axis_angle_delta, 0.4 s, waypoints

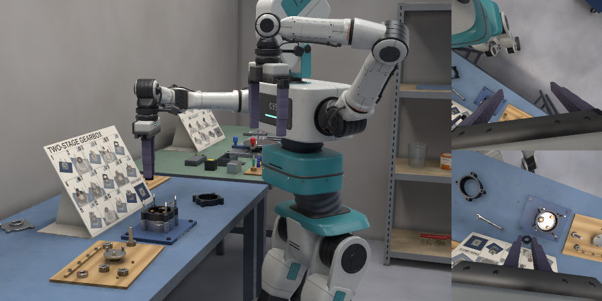R 525 -111 1015, 0 0 -100, 57 82 0, 25. L 336 285 1200, 0 0 -100, 0 100 0, 128. Base. Camera 1107 1613 1450, -43 -88 -20, -90 44 0

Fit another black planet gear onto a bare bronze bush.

right position: 2.0 7.5 -3.1; rotation: 0.04 -0.04 1.00 3.7; gripper: 0.0
left position: 0.0 0.0 0.0; rotation: -0.98 0.15 -0.15 0.1
base: 0.0 0.0 0.0
